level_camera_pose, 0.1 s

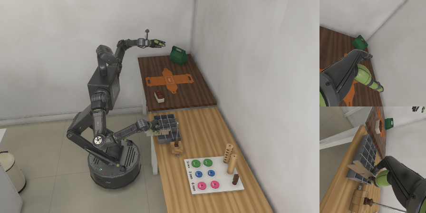R -6 1320 1366, 58 82 0, 8 -6 99, 0, tips 14 38 125, 23 49 125, 7 53 125, -10 43 56, -22 42 51. L 44 989 2126, 97 24 -7, -1 -24 -97, 96, tips 15 12 123, 21 -106 124, 4 -106 125, -13 -107 122, -28 -104 102. Base. Camera 1441, 0 62 78, 100 -1 0
R499830592558582500508494599000t500500500i500500500m500500500r500500500l500500500 L511747782597524493499476403096t500500500i500500500m500500500r500500500l500500500 B500500500

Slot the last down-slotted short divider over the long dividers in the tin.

R509830599557582508494494600000t504523491i499494497m498491495l501499501
